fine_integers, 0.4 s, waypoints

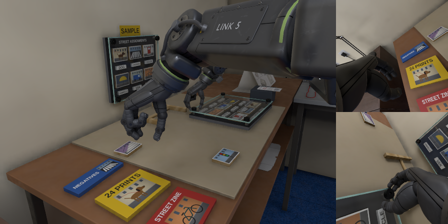R 494 -324 60, -3 -1 -100, 91 41 -3, 32, tips 13 17 104, 20 62 106, 5 61 105, -8 34 52, -18 32 47. L 462 299 201, 0 0 -100, -100 0 0, 25, tips 12 -20 104, 20 -58 106, 5 -59 105, -8 -34 55, -18 -33 50. Base. Camera 288 700 394, 29 -90 -32, -95 -30 -2
49367,-32371,5956,-16929,-26237,346,3152,1290,1731,10421,2025,6168,10557,511,6117,10484,-787,3393,5220,-1765,3238,4732,46220,29898,20131,-22199,22189,-19,2532,1246,-2021,10442,2009,-5770,10561,510,-5857,10479,-840,-3379,5537,-1820,-3280,5014,0,0,0

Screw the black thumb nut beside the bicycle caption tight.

49750,-32437,6164,-7123,-30583,87,3159,1308,1678,10436,2021,6206,10511,562,6137,10481,-786,3392,5489,-1774,3234,4946,46197,29910,20132,-22204,22190,-9,2510,1240,-2043,10437,2011,-5768,10562,508,-5857,10535,-840,-3379,5542,-1805,-3292,4964,0,5,0
